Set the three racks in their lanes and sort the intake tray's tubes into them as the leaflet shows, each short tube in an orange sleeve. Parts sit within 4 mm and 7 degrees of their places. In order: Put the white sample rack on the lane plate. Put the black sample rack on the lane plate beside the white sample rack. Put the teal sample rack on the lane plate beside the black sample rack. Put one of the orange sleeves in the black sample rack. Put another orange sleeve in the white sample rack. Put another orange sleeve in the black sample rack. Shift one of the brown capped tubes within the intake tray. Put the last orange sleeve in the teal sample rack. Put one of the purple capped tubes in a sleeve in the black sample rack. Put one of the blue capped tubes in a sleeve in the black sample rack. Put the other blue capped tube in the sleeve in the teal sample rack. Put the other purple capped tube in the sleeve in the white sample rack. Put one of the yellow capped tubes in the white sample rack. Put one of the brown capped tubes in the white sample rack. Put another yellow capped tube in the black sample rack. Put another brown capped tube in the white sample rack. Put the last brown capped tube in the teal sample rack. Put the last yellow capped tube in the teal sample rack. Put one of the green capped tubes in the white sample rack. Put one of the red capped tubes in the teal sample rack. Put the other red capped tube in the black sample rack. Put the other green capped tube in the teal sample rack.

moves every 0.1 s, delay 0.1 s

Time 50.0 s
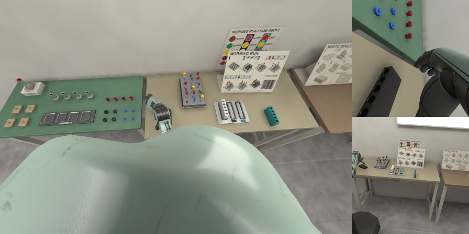C564 R470691362529581552414497552115t520472638i527640640m505641640r484641636e505662239

R500500500501496499500
hold
R500500500500500500500
hold
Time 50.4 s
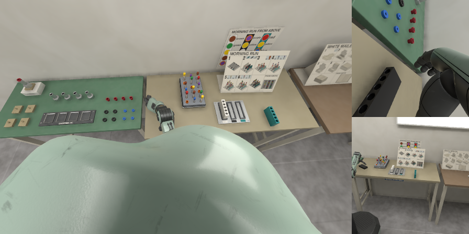C564 R471691362526579556410498544115t520472638i527640640m505641640r484641636e505662238

hold
R500506500
R500515500
R500521499500499500500
R500521499
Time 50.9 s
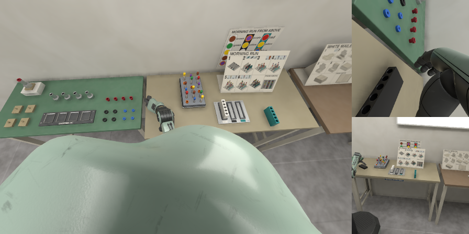C564 R471695362526579556411497545115t520472638i527640640m505641640r484641636e505662238

R500520500
R500519500
R500517500
R500515499
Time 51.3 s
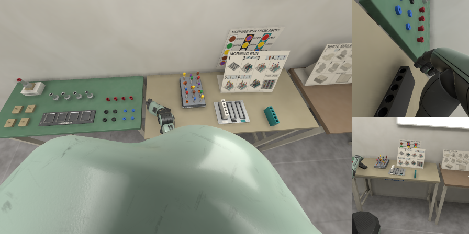C564 R471704362525579556410497544115t520472638i527640640m505641640r484641636e505662236

R500510499
hold
hold
Rt500501500i500498501r500499501
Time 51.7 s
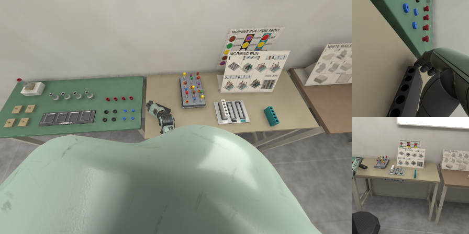C564 R471708361525579556410497544115t520472638i527640640m505641640r484641636e506662236

Rt500504503i500495504m500496503r500495503
Rt500508505i500492505m500492505r500492505
Rt500510507i500489507m500490507r500490506
Rt500509505i500489506m500489506r500490506
Rt500502502i501500500m500489505r500489504
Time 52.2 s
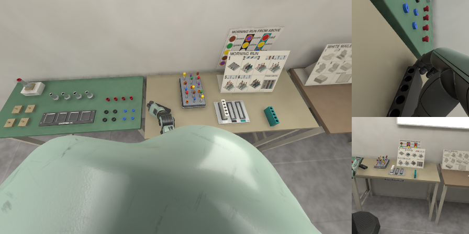C564 R470708361525579556410497544115t519478644i527634645m505632646r484632642e506662236

Rt501500499i500493502m500500499r500494502
Rt501516505i500489504m500502498
Rt501524507i500487505m500499499
Rt501526507i500486505m500496501
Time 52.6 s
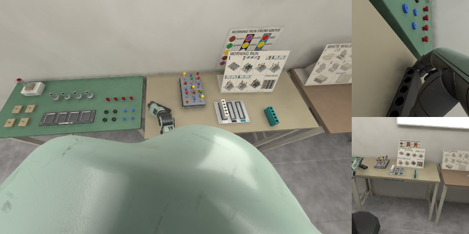C564 R470708361525579556410497544115t519479644i527631646m505629647r484624645e506662236

Rt501523506i500484505
Rt502522506
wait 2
R500491501
R500480501
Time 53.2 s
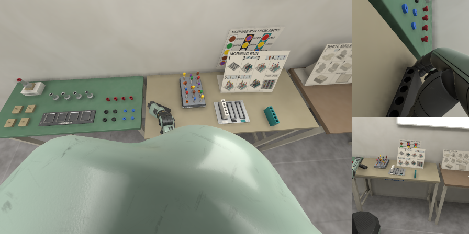C564 R471707361525579556410497544115t518481645i526632646m505629647r484624645e506662236

R500476501499500500500
R500479501496500501500t500517503
R501487502492500503500t500512502i500491502m500494502r500497500
R501495503488500506500t500507501
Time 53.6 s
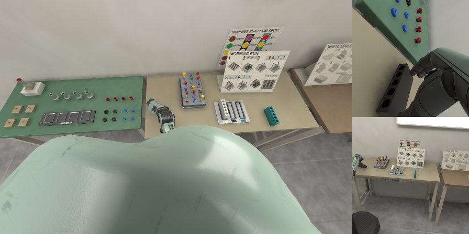C564 R471698362524580554410497544100t520503651i527618651m505625648r484624645e505662238

R501498503489501506500t500486498i501505499m500503501
R501499502494501503500m500502500
R500500500498500500500m500499500
hold
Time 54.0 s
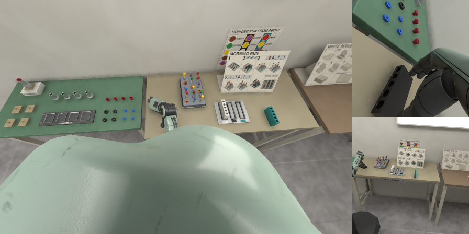C564 R471697362519589542411497545108t520494650i527620650m505624650r484621645e503662245

Rm500498500
Rt500498500i500501500m500501500r500501500
R497501502501500500500t500495499i500505499m500505500r500505500
R494501504503499499500t500492497i500508497m500508498r500508499
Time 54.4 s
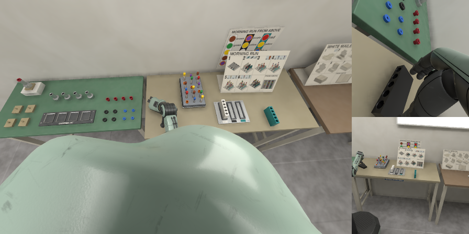C564 R470697362519589542410498545112t519491649i527622650m505621650r484622645e503662245

R492501504504499498500t500489495i500509495m500510496r500510496
R492501504504499498500t500489494i500510494m500511494r500510494
R495500503t500488493i500512492m500511493r500509494
Rt497492494m500508494r500509494
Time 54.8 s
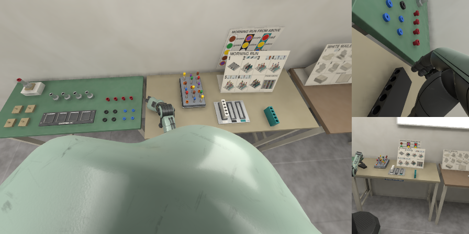C564 R467698364520586547410498543115t520479643i528633645m505634645r484634640e503662245

R500505500i500505496
R500511500t501498498m500502499r500503498
R500515500
R500516500t502499500
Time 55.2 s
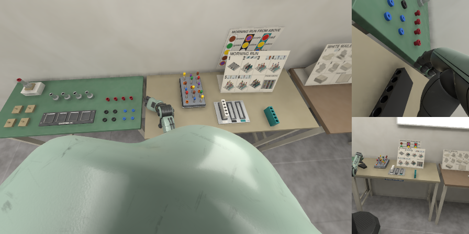C564 R467700364520586547410498543115t518473638i528640640m505640640r484641636e503662245

R500516499
R500514500
R500509500
hold
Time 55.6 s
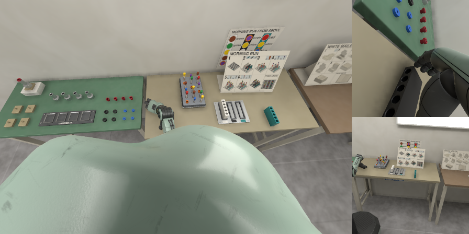C564 R467707364520586547410498543115t520472638i528640639m505641640r484641636e504662244

hold
Rt500503502i500499501m500497502r500498502
Rt500506504i500495504m500494504r500494504
Rt500509506i500492506m500491506r500491506
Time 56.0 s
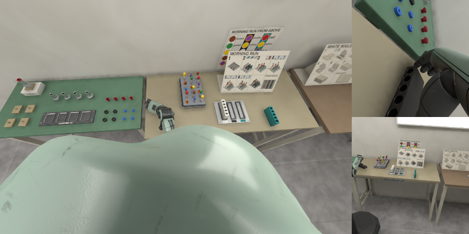C564 R467708364520586547410498543115t519473639i528640640m505639642r484640637e504662244

Rt500510506i500490507m500490507r500490506
Ri500489506m500489505r500490506
Rt500498499i500497502m500489503r500489504
Rt501508502i500494502m500501499r500496502
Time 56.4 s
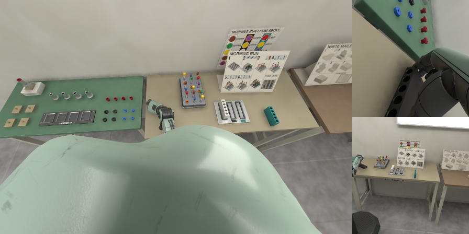C564 R467707364520586547410497543115t519478644i527632646m505627649r484626645e504662244

Rt500518505i500492503m500502499
Rt500525506i500489503m500500499
Rt500521505m500496500
Rt500518504i500487504m500494501
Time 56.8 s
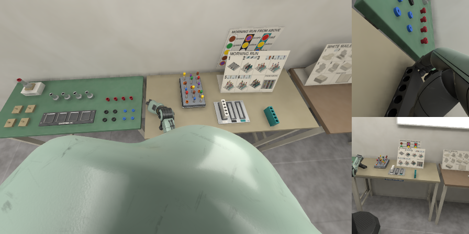C564 R467707364520586547410497543115t519484646i527632646m505630648r484625646e503662244

Rt501516504m500493501
R500501500
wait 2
R500491500
R500481500
R500475500499501500500
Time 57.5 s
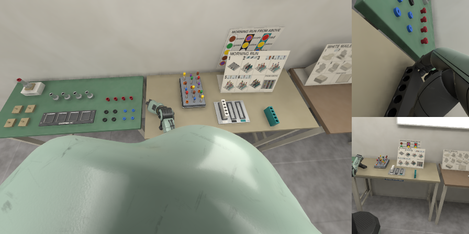C564 R467706364520586547410498543115t520483646i527632646m505629648r484625646e504662244

R501477499497502501500
R503485500494504503500
R505494500491505505500
R506499499488507506500
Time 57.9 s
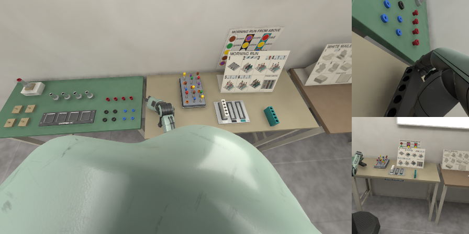C564 R468697364520588542411498546115t520483646i527631646m505629648r484625646e503662247

R506499498487508507500
R507499497487508508500
R507499497487508509500t499517503m500493501
R507499498487508509500
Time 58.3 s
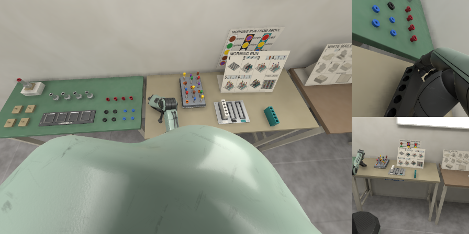C564 R470697362513596523417498556115t520483646i527631646m505629648r484625646e503662253

R507499498488508509500
R507499497488508509500
R508500497488508510500
R508500498488508510500t499514503i500487504m499491502
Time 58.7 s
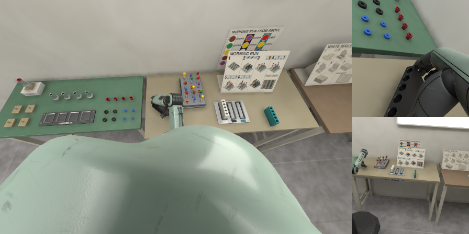C564 R473697359498600501426498567115t520485646i527633645m505630648r484625646e503661259

R508500497489508510500
R508500497490508511500
R508500497490508511500
R508500496490508511500
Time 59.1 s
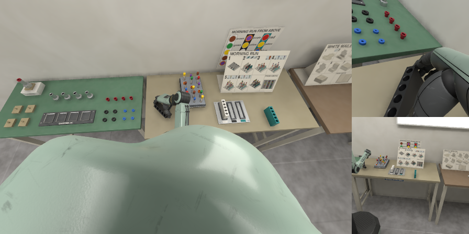C564 R476698358483598488434498575115t519484646i527632646m505630648r484625646e505661261

R508501496490508512500
R508502496490508512500
R509501496491508513500
R509501496492508513500
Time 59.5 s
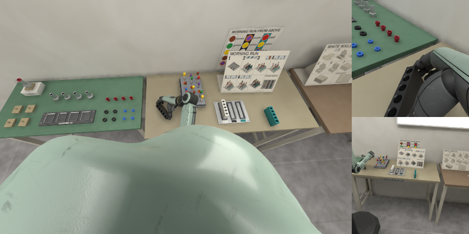C564 R478698356464590476444499583115t519484646i527632646m505630648r484625646e507660262

R508502495492508513500
R508502495492508513500
R508502495493508513500
R507502495494508512500
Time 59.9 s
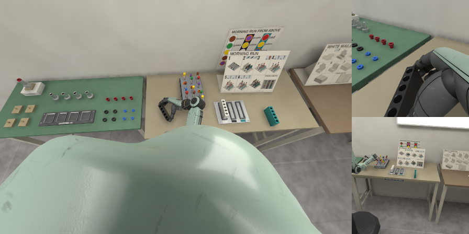C564 R481698353443577472455499589115t519484646i527632646m505630648r484625646e509661261

R506502496495507511500
R505503497497504508500
R503505498498502504500t499514503i501489504
R501508499499501502500
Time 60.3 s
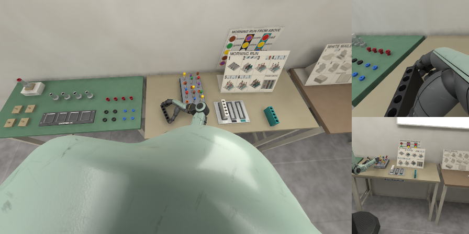C564 R483699352428564473464499593115t519484646i527632646m505630648r484625646e509661259

R500509500
R500506500
hold
hold
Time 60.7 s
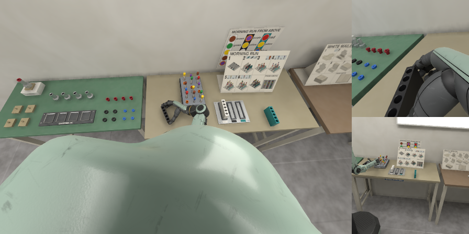C564 R483702351427563473465499594115t518484646i528632646m505630648r484625646e510661259

Rt500507502i500494502m500495501
Rt501500500i500499500m500499500
Rt500499500i500501500m500501500r500501500
Ri500501499m500501499
Rt500500499i500501499m500501499r500502499
Rt500500499i500501499m500501499r500502499
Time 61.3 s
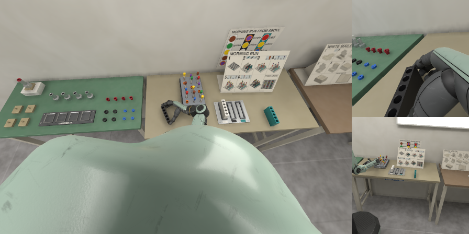C564 R483702351427563473465499594115t518481645i528634645m505631648r484626646e510661259

Rt500495497i500505497m500505497r500506497
R500500500t500491494i500506495m500508494r500508494
Rt502491495i500506495m500508494r500507494
Rt500495496i499503497r500509494
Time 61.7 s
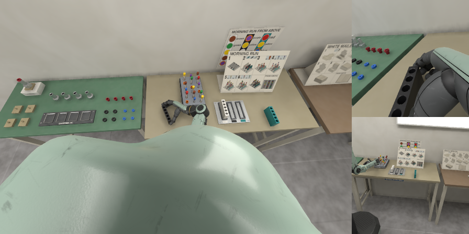C564 R483702351427563473465500594115t518477642i528638642m505636644r484632642e510661259

Rt501498499r500507496
Rt500499499i500499500
R500495500
R500485500
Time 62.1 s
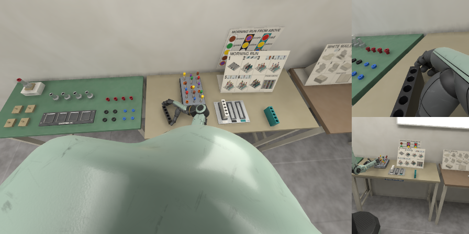C564 R483702351427563473465500594115t520472639i527641639m505641640r484641636e510661259

R500475500
R500468500
R500469500
R500475500
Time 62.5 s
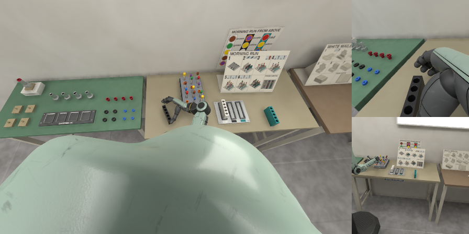C564 R483692352427563473465499594115t520472638i528640639m505641640r484641636e509661259

R499485500
R500494500
R500499500
hold
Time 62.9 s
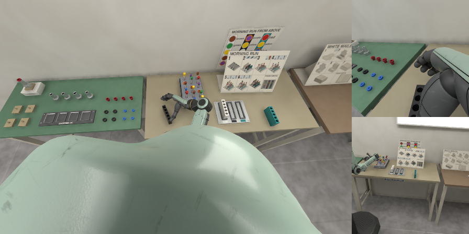C564 R483684351427563473465500594115t520472638i528640639m505641640r484641636e509661259

hold
Rt500501500i500500501
Rt500503503i501496504m501497502r500490503
Rt502507506i502493506m502493505r500450502
Rt501512508i503487508m502488508r501416474
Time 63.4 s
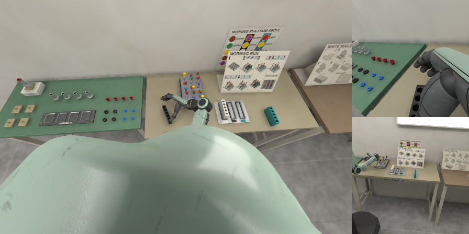C564 R483685351427563473465500594115t520473640i528638642m506639641r484634638e510661259

Rt502513507i502488507m502488508r502425445
Rt500508504i501492504m501492505r502462450
Rt499504501r501491475
Rr501499492
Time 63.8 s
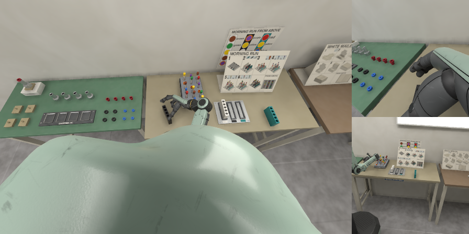C564 R483685351427563473465500594115t521486647i531625649m508626650r486549586e510661259

Rr500500493
R500499500500502499500t499506502i500494501m500496500
R500499500500506498500t499509502i500491501m500492500r500500497
R499499500500510497500t500511501i500489500m500490499
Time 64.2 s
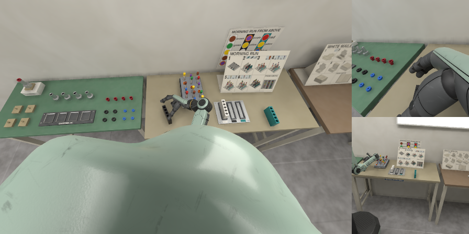C564 R483684352427564476469500595109t520492649i531619650m508622650r486549580e509661257

R499499499501513495500t500510500i500490500m500490500
R499499499501515494500t500509499i500490500m500490500
R499499500500517493500t500509499i500490500m500489500
R499499501500517493500t500509500i500490500m500489500
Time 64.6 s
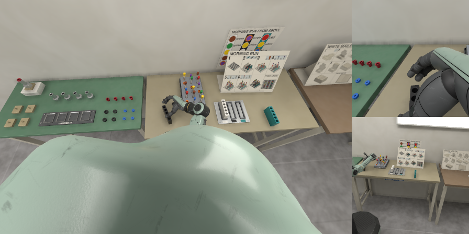C564 R483684352429569490488501599086t520504649i531607650m508611650r486548580e506662249

R499498501500516494500t500510500i500489500m500489500
R499498501499517494500t500511500i500489500m500489500
R499498501498517494500t500510500i500489500m500489500
R500498500498516494500t500510500i500490500m500489500
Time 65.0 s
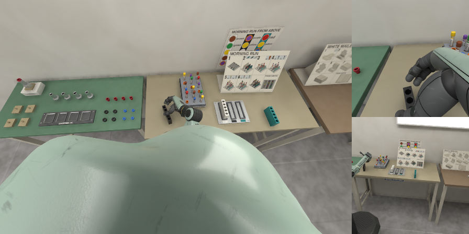C564 R483684354437577508517503598056t520518649i530592650m508594650r486548580e502662236

R500499500498516494500t500509500i500495500m500495500
R499499501498517494500t500503500i500496500m500495500
R498499501498517494500t500503500m500496500
R498499500498516494500t500499500m500499500
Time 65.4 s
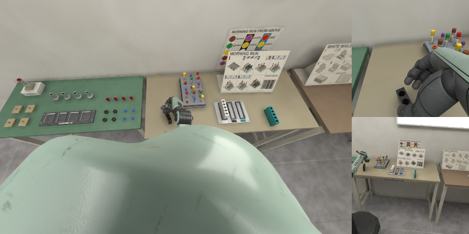C564 R483683354448583521542504591042t520525649i530585650m508586650r486548580e504661231

R499499499497516494500t500507499i500496499m500497499r500500499
R499500499497517495500t500502500i501500500m500499500r501500500
R498500499497517495500t500504500i500499500m500497500
R498501498497517495500t500499500i500502500m501500500r500500501
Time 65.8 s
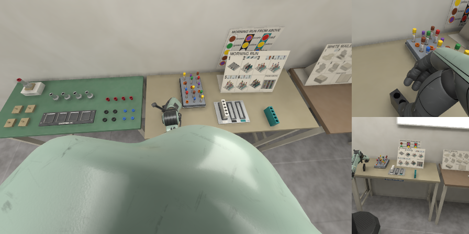C564 R483683354461588529564503577037t520528649i531583650m508584650r487548579e506662232

R498501498497517495500t500499500
R498501498496516496500m500501500
R498501497496516496500
R499502496496517496500
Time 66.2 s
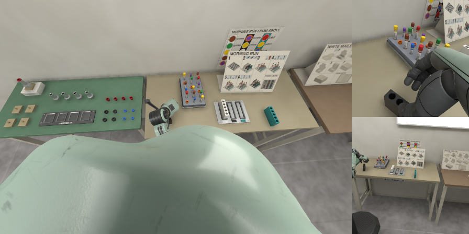C564 R483684353475591533582501557038t520528648i531584650m508585650r486548580e506662238

R499503495495516496500
R498503496495513497500
R498502497496510498500
R499502498497506499500
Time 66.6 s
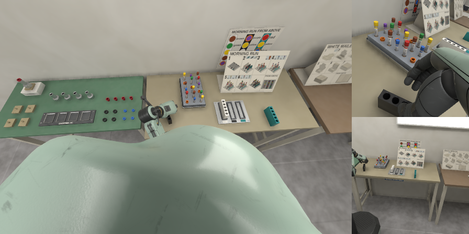C564 R483685351486593533591500540038t520528648i531584650m508585650r486548580e503662244

hold
hold
R501500500500500500500
hold
hold
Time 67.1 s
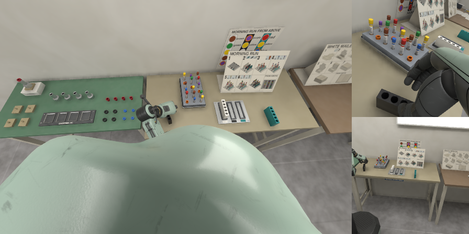C564 R483685351487594532593500537038t520528648i531584650m508585650r486548580e502662247

R500509500
R501518500499499500500
R501525500
R501528500t500501500i500499500m500499500
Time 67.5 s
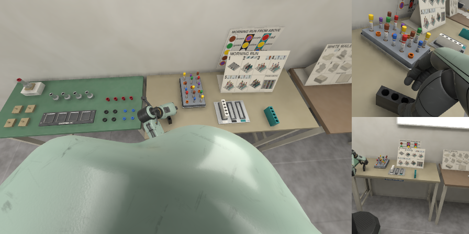C564 R483692351487594531593500538038t520528648i531584650m508585650r486548580e503662245

R500524500t500505500i500496500m500495500
R500516500
R500508500t500504500i500496500m500495500
Rt500503500i500496500m500495500
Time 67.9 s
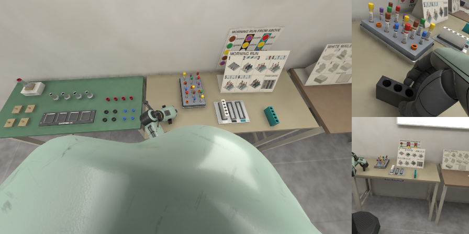C564 R483700351487594531593500538029t520532648i531580650m508580650r486548580e504662243

Rt500503500i500496500m500495500
Rt500504500i500496500m500495500
Rt500499500i500496500m500495500
Ri500496500m500501500
